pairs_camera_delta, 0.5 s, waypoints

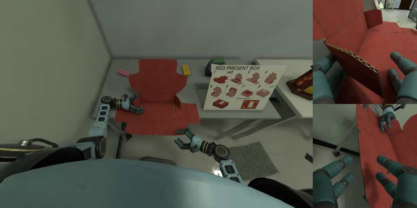R 134 192 623, -77 -19 61, 12 -98 -16, 42, tips 19 -29 131, 19 29 131, -19 29 131, -19 -29 131. L -107 1 737, 94 3 35, 17 82 -54, 90, tips 19 53 131, 19 -53 131, -19 -53 131, -19 53 131. Base. Head 8 58. Camera 1432, 0 -53 -85

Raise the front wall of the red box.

R: position x=-2 y=-9 z=+9 rotation rx=+13.7 ry=+0.9 rz=-9.4 grip=-3 thumb thumb_x=+0 thumb_y=+2 thumb_z=+0 index index_x=+0 index_y=-1 index_z=+0 middle middle_x=+0 middle_y=-1 middle_z=+0 ring ring_x=+0 ring_y=+1 ring_z=+0 | L: position x=+0 y=+6 z=+7 rotation rx=+1.7 ry=-0.8 rz=+0.3 grip=-16 thumb thumb_x=+0 thumb_y=-1 thumb_z=+0 index index_x=+0 index_y=+8 index_z=+1 middle middle_x=+0 middle_y=+2 middle_z=+1 ring ring_x=+0 ring_y=-5 ring_z=+1 | base forward=+0 left=+0 turn_left=+0.0
